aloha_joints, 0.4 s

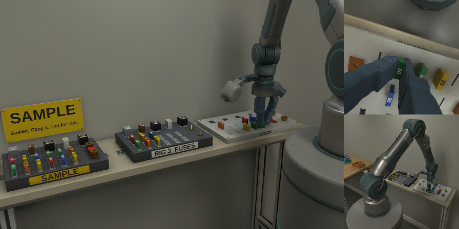R joints 27 44 111 0 25 -16, 482 -232 13, 0 0 -100, 19 98 0, 7. Torso joints 264. Base. Camera -322 745 489, 76 -56 -34, -59 -80 -2
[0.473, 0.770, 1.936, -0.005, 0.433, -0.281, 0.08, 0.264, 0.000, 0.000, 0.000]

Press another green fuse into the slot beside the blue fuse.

[0.466, 0.679, 1.952, -0.006, 0.508, -0.273, 0.00, 0.264, 0.000, 0.000, 0.000]
